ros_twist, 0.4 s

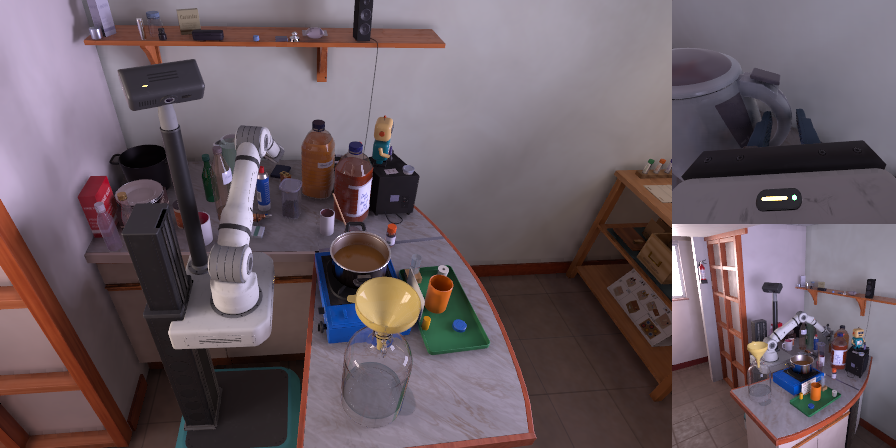R 67 820 1058, -43 85 -32, 83 51 22, 34. Base. Camera 275 -935 2037, 8 77 -63, 100 -7 4

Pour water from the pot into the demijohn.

twist: {linear: {x: 0.040, y: -0.075, z: 0.126}, angular: {x: 0.00, y: 0.00, z: 0.00}}
gripper: {position: 0.034}
cmd_vel: {linear: {x: 0.000, y: 0.000}, angular: {z: 0.000}}
